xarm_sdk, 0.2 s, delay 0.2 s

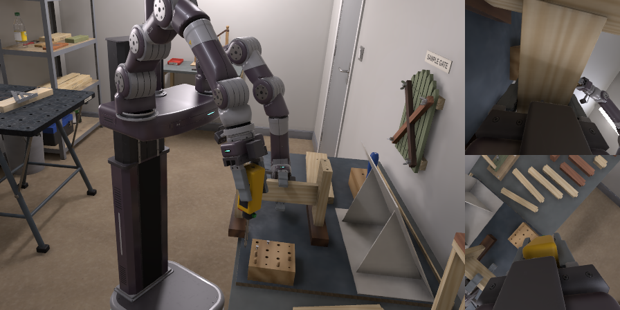R 587 -320 1137, 39 -6 -92, -15 -99 0, 46. L 513 -20 967, 50 -86 0, 0 0 100, 74. Base. Camera 983 -997 1572, -51 76 -41, 81 58 6
right.set_servo_cartesian([587.0, -319.9, 1137.2, -179.8, -23.1, -8.7])
right.set_gripper_position(416)
left.set_servo_cartesian([512.7, -20.4, 967.0, 90.1, 0.0, 30.2])
left.set_gripper_position(671)
base.move(0.0, 0.0, 0.0)

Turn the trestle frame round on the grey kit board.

right.set_servo_cartesian([586.5, -319.7, 1138.7, -179.8, -23.1, -8.7])
right.set_gripper_position(328)
left.set_servo_cartesian([511.0, -19.3, 966.9, 89.9, -0.3, 30.2])
left.set_gripper_position(850)
